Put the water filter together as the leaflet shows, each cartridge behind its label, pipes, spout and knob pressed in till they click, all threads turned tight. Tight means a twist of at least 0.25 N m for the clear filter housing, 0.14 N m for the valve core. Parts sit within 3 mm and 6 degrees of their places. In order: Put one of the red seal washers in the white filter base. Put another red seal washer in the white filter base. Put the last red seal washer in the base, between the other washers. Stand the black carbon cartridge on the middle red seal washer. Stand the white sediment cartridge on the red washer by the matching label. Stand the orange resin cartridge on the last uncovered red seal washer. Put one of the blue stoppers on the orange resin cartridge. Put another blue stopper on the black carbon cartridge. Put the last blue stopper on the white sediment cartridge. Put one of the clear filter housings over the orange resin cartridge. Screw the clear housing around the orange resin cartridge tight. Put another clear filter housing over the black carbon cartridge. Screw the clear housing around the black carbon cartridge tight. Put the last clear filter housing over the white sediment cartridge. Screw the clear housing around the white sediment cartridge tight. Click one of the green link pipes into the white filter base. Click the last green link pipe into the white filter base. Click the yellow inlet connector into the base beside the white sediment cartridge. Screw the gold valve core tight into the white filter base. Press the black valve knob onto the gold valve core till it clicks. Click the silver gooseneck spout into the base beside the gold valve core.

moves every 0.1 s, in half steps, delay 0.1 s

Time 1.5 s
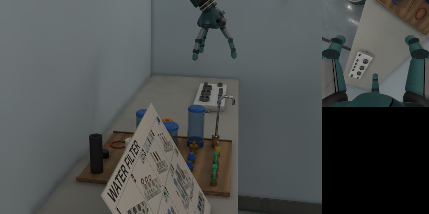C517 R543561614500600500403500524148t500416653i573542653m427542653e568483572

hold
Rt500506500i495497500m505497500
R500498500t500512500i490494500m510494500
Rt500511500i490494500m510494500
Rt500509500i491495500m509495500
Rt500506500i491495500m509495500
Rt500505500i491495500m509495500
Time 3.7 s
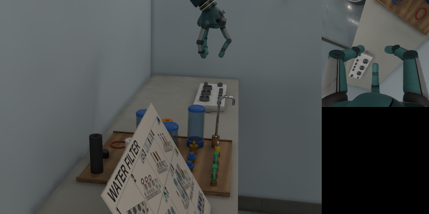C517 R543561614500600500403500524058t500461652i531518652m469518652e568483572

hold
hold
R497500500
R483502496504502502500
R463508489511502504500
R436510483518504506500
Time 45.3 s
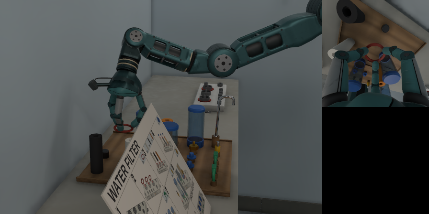C517 R470596537494600503520498598041t500472652i525514652m475514652e543554553

R478472585513442516500
R483504600516444518500
R490526611518448519500
R498542617520452516500
R507550616521456515500
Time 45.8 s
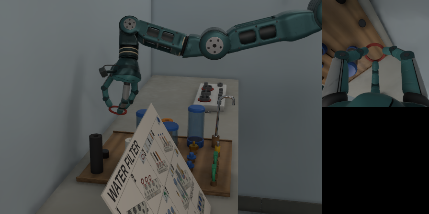C517 R465594563476597509472484595040t500472652i525514652m475514652e539544565

R513552614521458512500
R519552610520458511500
R524550610522458508500
R532548610523458503500
R539542611523458500500
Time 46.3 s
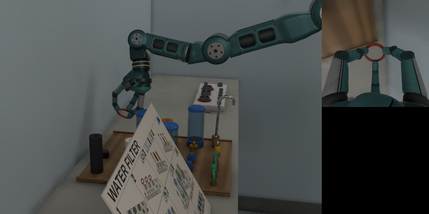C517 R470608593462591515441464572040t500472652i525514652m475514652e544550577

R546536609523456498500
R554528608522454492500
R561522606522454489500
R565516604521452486500
R569512602519450482500
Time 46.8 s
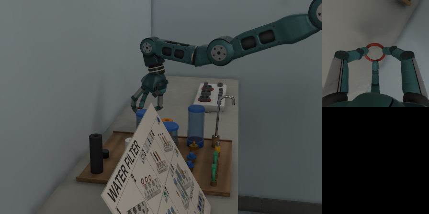C517 R484616623461591516416458534040t500472652i525514652m475514652e550554589

R572504599519450479500
R576500597516448480500
R577494596515446479500
R578488594513446477500
R579484593512444476500
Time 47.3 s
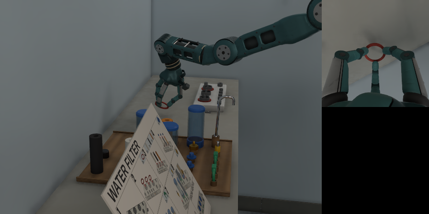C517 R504616649471595513405473484040t500472652i525514652m475514652e557556600

R579482590509442476500
R577480586506442477500
R578478581505442478500
R578478579504442480500
R579482577502440481500
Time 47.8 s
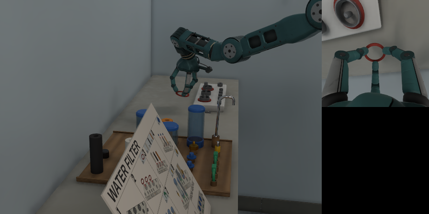C517 R526611673485599507424493436040t500472652i525514652m475514652e566556609

R576484577500440484500
R575488573499442486500
R567492567497446487500
R560500556498452490500
R546508542498464493500
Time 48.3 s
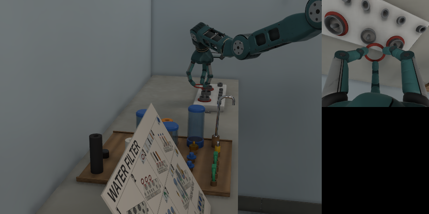C517 R546608692497600500466499406040t500472652i525514652m475514652e577555619

R529514528498476496500
R513514513501488498500
R503510503
hold
R498502499500500500500
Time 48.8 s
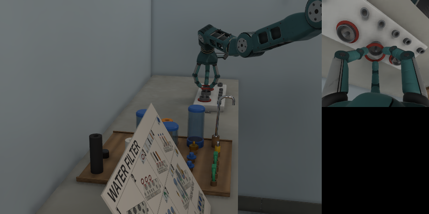C517 R551611697500600500481500402040t500472652i525514652m475514652e581554623

hold
R500500500
hold
R503504497
R504510495
R504516495
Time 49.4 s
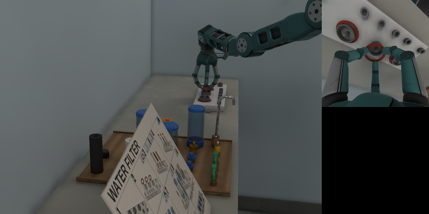C517 R552611697500600500481500402040t500472652i525514652m475514652e581554623

R501516498
R501518498
R500516500
R500512500
hold
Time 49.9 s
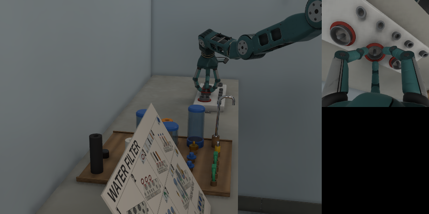C517 R552616696500600499481499402040t500472652i525514652m475514652e582556622

R500502500
hold
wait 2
Rt500507497i488493495m512493495
Rt500501499i496498498m504497498
Rt500494501i504502500m496502500
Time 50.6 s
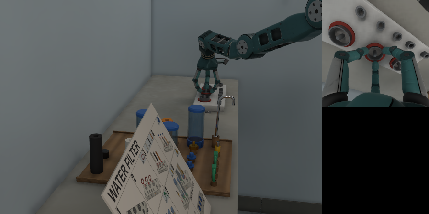C517 R552617696500600500481500402040t500472652i525514652m475514652e582555622

Rt500491501i507504500m492504500
Rt500491501i508505501m491505501
Rt500496500m495503500
Ri502501500
hold
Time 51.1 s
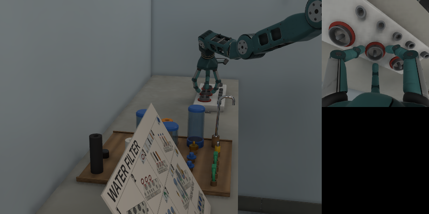C517 R552617696500600500481500402058t500463653i532519653m468519653e582555622

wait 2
R498488499
R495476493500498500500t500503500i498499500m502499500
R482470475498492499500t500505500i496498500m504498500
R467470452498486499500t500505500
R450472428500480500500t500504500i496498500m504498500
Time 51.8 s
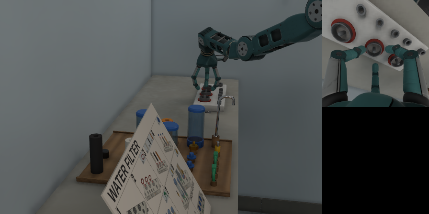C517 R550613694500600499483499401054t500465652i531518652m469518652e581558621

R437478413500474500500t500503499i496498499m504498499
R430482405498472499500t500501500i499499500m501499500
R428482401498470499500t500503499i497498499m503498499
R430484399497470500500t500507498i492495497m508495497
R430484399497470500500t500501500i498499500m502499500
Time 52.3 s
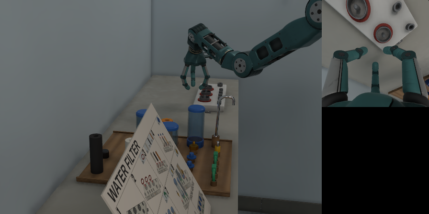C517 R534607672501600500507500400044t500470652i527515652m473515652e576570607

R430484399497470500500t500497501i503501501m498501501
R430484399497472500500i505503502
R430482399498472499500m497502501
R430482399498470499500
R430482399497470500500
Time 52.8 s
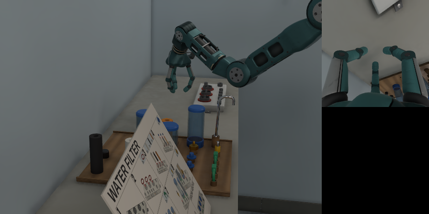C517 R515602644501600499533498406044t500470652i526515652m474515652e568574594

R430482399497472500500
R428482401497472500500
R428482401497470500500
R430482399497470500500
R433482399497472500500
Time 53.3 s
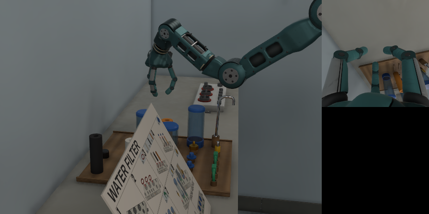C517 R496597617502600498558497418044t500470652i527515652m474515652e558571582

R435484396499472502500
R436486394500470503500
R442488391499470504500
R446490389499470507500
R453494387501470508500
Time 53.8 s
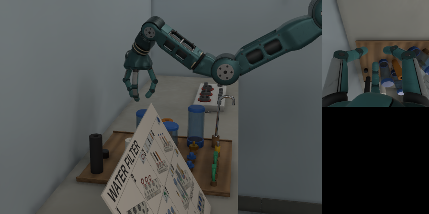C517 R479593589502600497578497437045t500470652i527515652m474515652e550564569

R455496387502470510500
R458498384502470510500
R462498382504468511500
R462498382504468511500
R464498383507470511500
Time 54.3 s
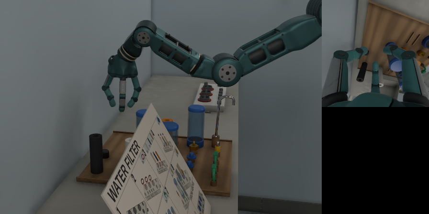C517 R467592558494600500592505462045t500470652i527515652m474515652e547562553

R464498383507470511500
R464500386506470512500
R466500395506472512500
R472504408505476509500
R479510431503482505500
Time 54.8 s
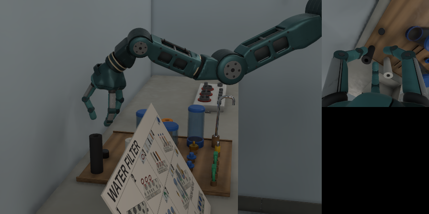C517 R457592528484599503598516489045t500470652i527515652m474515652e545555538

R486514457502488504500
R492514481
R499510494
hold
hold
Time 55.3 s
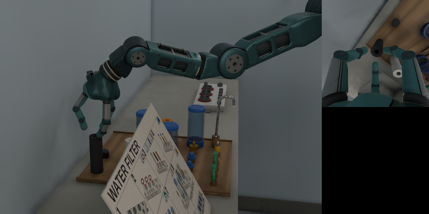C517 R453595517481598504598519499045t500470652i527515652m473515652e544551533

hold
R497504503
R498508506
R499512504
R502516501
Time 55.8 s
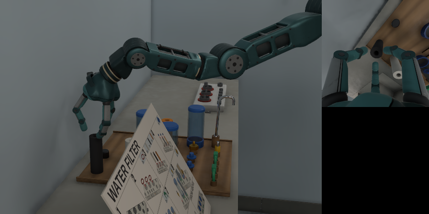C517 R453596518481598503598519499045t500470652i527515652m473515652e544551534

R500522500502500501500
R500526500
R500526500
R500522500t500502500i498499500m502499500
R500516500t500504500i496498500m504498500
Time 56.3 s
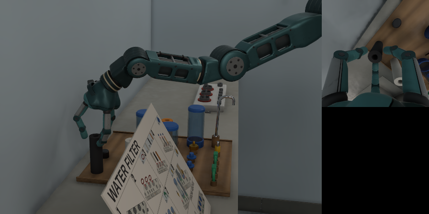C517 R453603518481598504598519499045t500470652i527515652m474515652e545552534

R500508500
Rt500504500i496498500m504498500
R500500500t500504500i496498500m504498500
Rt500504500i496498500m504498500
Rt500499500i496498500m499500500
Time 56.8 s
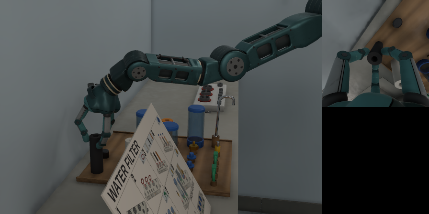C517 R453604518481598504598519499033t500475652i521512653m478512653e545553534

Rt500503499i496498498m504497498
Rt500510496i489493494m512493494
Rt500513495i487492493m515491493
R500490500e500490500
R500472500t500510496e500474500
R500456500e500462500
R500448500e500458500
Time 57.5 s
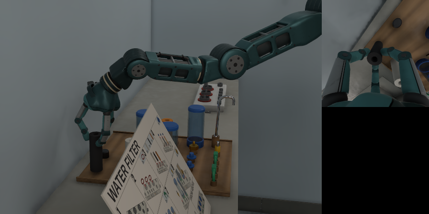C517 R453602518481598504598519499030t500477652i520511652m479512652e545550534

R502452501t500511495i486492493m515491493e500460500
R500456500t500513495i484491492m517490492e500460500
R500468500t500514494i482490491m518489491e502462501
R500482500t500515493i481489490m519488490e502472501
Re502488501
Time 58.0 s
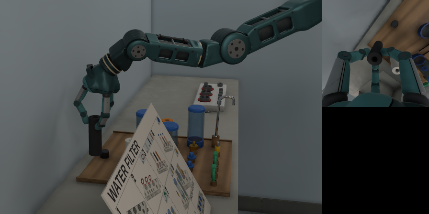C517 R453590518481598504598519499029t500477652i520511652m480512652e545539534

hold
hold
hold
R506498512498502499500
R511496527498506499500
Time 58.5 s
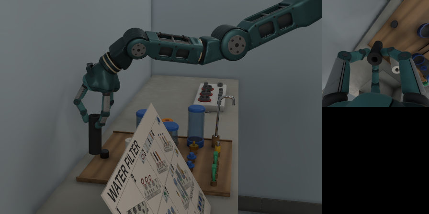C517 R453590518481598504598519499029t500477651i520511652m480512652e545538534

R519498549498510499500
R524496569497514497500
R534498592498518496500
R540496607498522496500
R543498615497524495500
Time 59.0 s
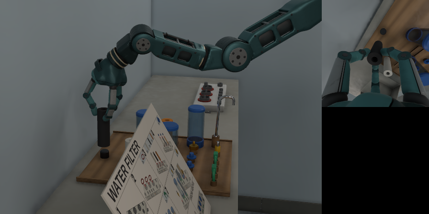C517 R459589532483598504598518488029t500477651i520511652m480512652e549549541

R545496619497524495500
R548498619498524496500
R552498617499524494500
R556498615499524494500
R559496615499526494500
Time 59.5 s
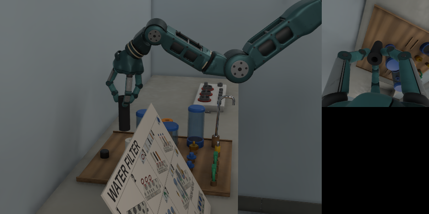C517 R471588564487599505593514466029t500477651i520511652m480512652e556560555

R560498613498526496500
R561498612500524497500
R564498611501524496500
R566498610501524496500
R565498607500524497500
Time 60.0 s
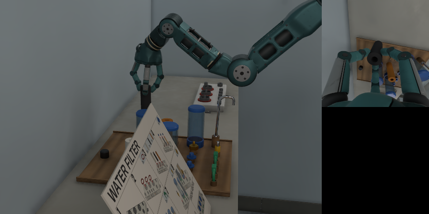C517 R488588594492599506583510446029t500477651i520511652m480512652e563565569

R565498607501526498500
R567500608503526500500
R566500610503524500500
R566498610503524500500
R566500610503524500500
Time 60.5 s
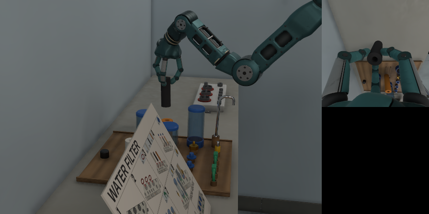C517 R506588623494599508569510428029t500477651i520511652m480512652e571568581

R567500608503524500500
R567500608503526500500
R567500608504524501500
R567498608506524499500
R568498607506522499500
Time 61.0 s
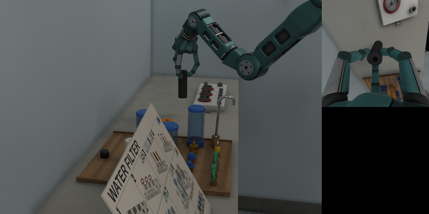C517 R524588653496599511551512415029t500477651i520511652m480512652e577567594

R568496607506522502500
R568496607506520502500
R568494604507520501500
R563498594507518501500t500514494i481490490m519488490
R554502582506514499500i481490490m519488490
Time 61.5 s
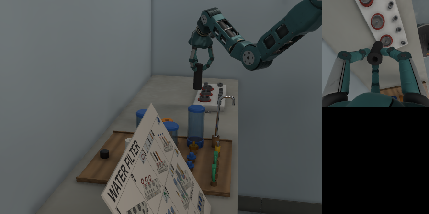C517 R542587682498599516533516407029t500477651i520511652m480512652e584561607

R542506562504510501500i481490490m519488490
R528512541504508501500i481490490m519488490
R512512520i481490490m519488490
R503508505i481490490m519488490
Ri481490490m519488490
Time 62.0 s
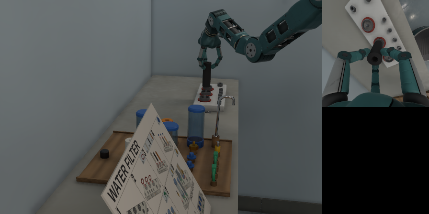C517 R552590697499598519524519405029t500477652i520511652m480512652e587556614

R500502497i481490490m519488490
R498500499i481490490m519488490
Ri481490490m519487490
Rm519487490
R500502500497500500500m519487490
R502506501494500501500m519487490
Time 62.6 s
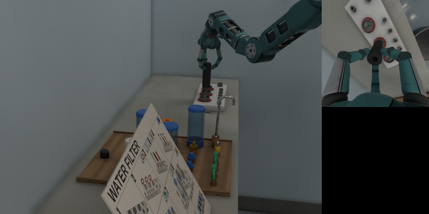C517 R552590697499598520524519405029t500477652i520511652m480512652e588557614

R502512501494500501500i481490490m519487489
R500516500i481490490m519487489
R500520500i481490490m519487489
R501524498i481490490m519487489
R501524498500500500500i481490490m519487489
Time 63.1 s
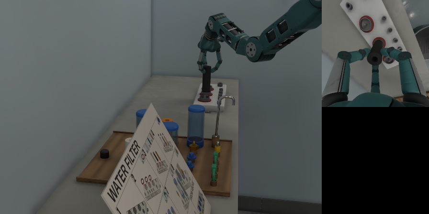C517 R552594697499599516524516404029t500477652i520511652m480512652e588556614

R500522500m519487490
R500514500i481490490m519487489
R500508500i481490490m519487489
Ri481490490m519487489
Ri481490490m519487489
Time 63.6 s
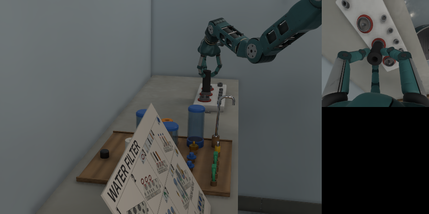C517 R552599697499599516524516404029t500477652i520511652m480512652e588557614

Ri481490490m519487489
Ri481490490m519487489
Rt500511495i486492493m514490492
Rt500504499i495497498m505497498
Rt500499500i501500500m499500500
Rt500499500
Rt500498500i501501500m499501500
Rt500498500i502501500m498501500
Rt500497500i503501500m498501500
Rt500498500m498501500
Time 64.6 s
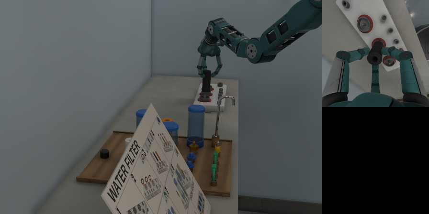C517 R552599697499599516524516404036t500474652i522513652m477513652e588557614

Rt500498500i502501500m498501500
Ri502501500
Rt500499500
hold
Rt500499500
Rm499500500
hold
R500498500
R500486500
R498472496
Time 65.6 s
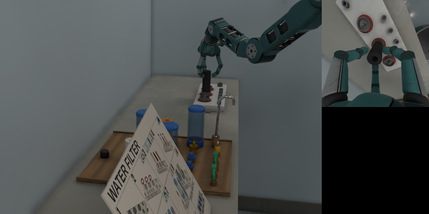C517 R552598697499599516524516404042t500470652i525515652m474515652e588557614

R494460482500498500500
R487454462498496499500t500499500i501501500m499501500
R475464429496492499500
R464480399496488499500
R458494381496488499500
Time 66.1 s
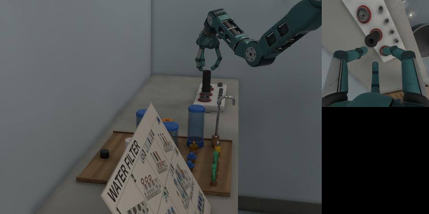C517 R548589686498599515528515405044t500469652i526515652m473515652e587560611

R457496375496488499500
R457498375494486498500
R457500375494486498500
R457502378496486499500
R456502377496486499500
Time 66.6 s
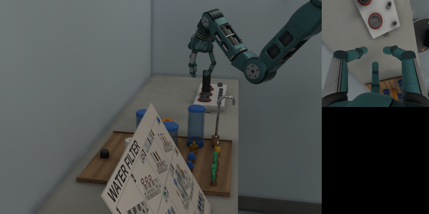C517 R537588653497599512540512409045t500469652i526515652m473515652e584570594

R457502375496488499500
R457502375496488499500
R459504376497486500500
R459504376497486500500
R459504376497486500500
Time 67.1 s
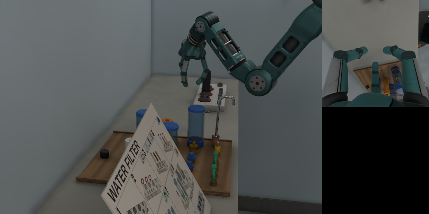C517 R526588619496599510551510414045t500469652i526515652m473515652e581576577

R459502376497486500500
R459502376497488500500
R457500378499488502500
R455498381499486502500
R452496381497486500500
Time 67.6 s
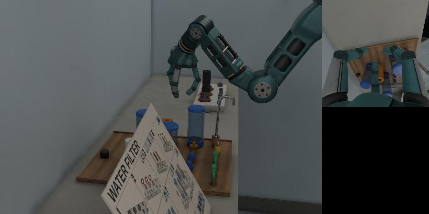C517 R514589586494599508561510421045t500469652i526515652m473515652e578577563

R449494382497488497500
R448494380497488497500
R445494381497486497500
R442496384497486497500
R442498384497488497500
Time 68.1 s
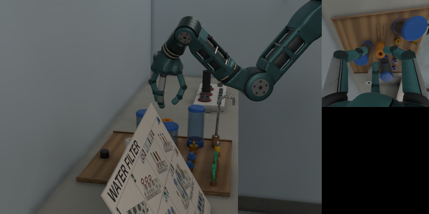C517 R500587554496600506570507429045t500469652i526515652m473515652e569571548

R442502384494488498500
R441506385494486498500
R443512389495488496500
R448516396495490496500
R455518409494490498500
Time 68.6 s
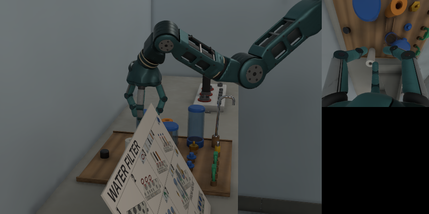C517 R485589523499600503578502437045t500469652i526515652m473515652e558558534

R466522434494492501500
R477522458497494500500
R488518480
R494510495
R499506502
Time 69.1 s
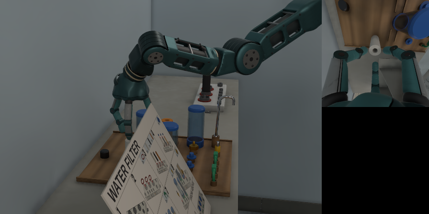C517 R478594510501600501581500441045t500469652i526515652m473515652e552546526

hold
hold
hold
R500504503
R502508504
R503512503
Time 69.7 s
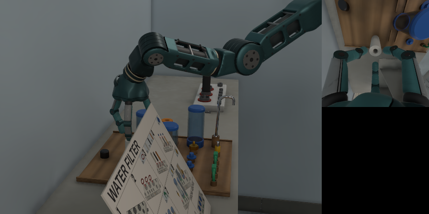C517 R478595510500600500581500441045t500469652i526515652m473515652e552546526

R500514500
R500520500
R500524500
R500526500
R500522500t500502500i498499500m502499500
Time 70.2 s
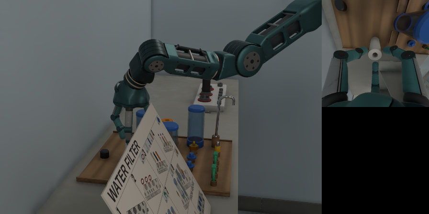C517 R479600511500600500581500441045t500469652i526515652m473515652e553548526

R500514500t500504500i496498500m504498500
R500508500t500504500m504498500
Rt500504500i496498500m504498500
Rt500504500i496498500m504498500
Rt500504500i496498500m504498500
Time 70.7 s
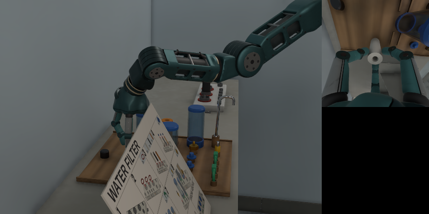C517 R479603511500600500581500441036t500474652i523513652m477513652e553548526

Rt500499500i499500500m501500500
Rt500505498i493496497m508495497
Rt500512495i485491492m516491492
Rt500517493i480488489m521488489
R500488500
